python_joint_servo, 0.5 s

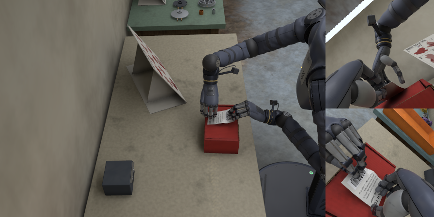R joints 54 12 -59 92 69 -85 -33, 461 52 113, 2 -14 -99, -14 98 -14, 25, tips 15 27 124, 21 68 125, 4 67 125, -12 68 122, -27 70 110. L joints -19 14 -53 116 70 62 -86, 380 57 121, 91 14 -40, -40 -6 -92, 0, tips 16 -40 124, 22 -51 125, 5 -52 125, -12 -47 121, -27 -49 109. Torso joints 697. Base. Camera 314 1213 1251, 22 -69 -69, -97 -25 -7
right.servo_j([0.938, 0.216, -1.035, 1.605, 1.206, -1.479, -0.576])
right.gripper.move(0.025)
right.move_thumb(0.015, 0.027, 0.124)
right.move_index(0.021, 0.068, 0.125)
right.move_middle(0.004, 0.067, 0.125)
right.move_ring(-0.012, 0.068, 0.122)
right.move_little(-0.027, 0.070, 0.110)
left.servo_j([-0.327, 0.248, -0.923, 2.016, 1.220, 1.086, -1.510])
left.gripper.move(0.000)
left.move_thumb(0.016, -0.040, 0.124)
left.move_index(0.022, -0.051, 0.125)
left.move_middle(0.005, -0.052, 0.125)
left.move_ring(-0.012, -0.047, 0.121)
left.move_little(-0.027, -0.049, 0.109)
torso.move(0.697)
base.move(0.000, 0.000, 0.000)

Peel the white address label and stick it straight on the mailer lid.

right.servo_j([0.913, 0.219, -1.047, 1.588, 1.189, -1.449, -0.600])
left.servo_j([-0.325, 0.247, -0.922, 2.013, 1.222, 1.086, -1.509])
left.move_thumb(0.019, -0.050, 0.120)
left.move_index(0.021, -0.042, 0.121)
left.move_middle(0.005, -0.048, 0.123)
left.move_ring(-0.012, -0.046, 0.121)
